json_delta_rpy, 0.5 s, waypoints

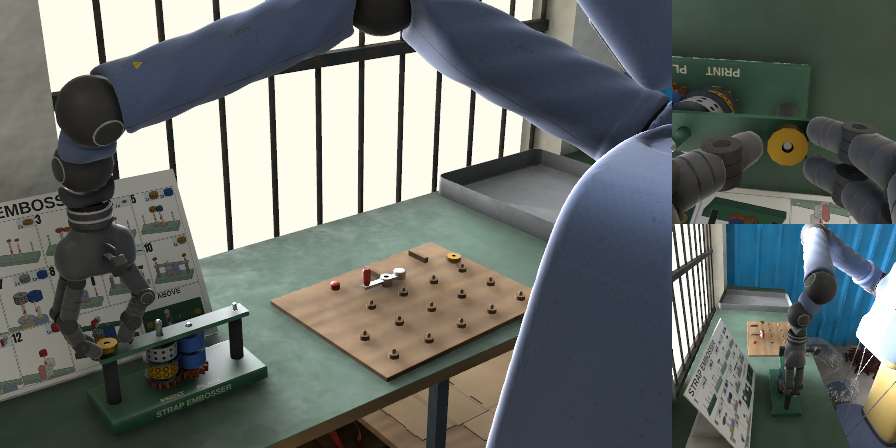R 713 324 955, -1 0 -100, 9 100 -1, 30, tips 0 -27 176, 15 25 178, -15 26 178. Camera -291 751 1581, 70 -60 -40, -65 -76 0

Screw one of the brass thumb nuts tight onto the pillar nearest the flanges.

{"arm": {"position": {"x": 1.3, "y": 1.2, "z": 0.2}, "rotation": {"roll": 0.7, "pitch": 0.0, "yaw": 55.3}, "grip": 0.20, "thumb": {"thumb_x": 0.0, "thumb_y": -1.0, "thumb_z": 0.0}, "index": {"index_x": 0.0, "index_y": -0.6, "index_z": -0.1}, "middle": {"middle_x": 0.0, "middle_y": 0.3, "middle_z": 0.0}}}
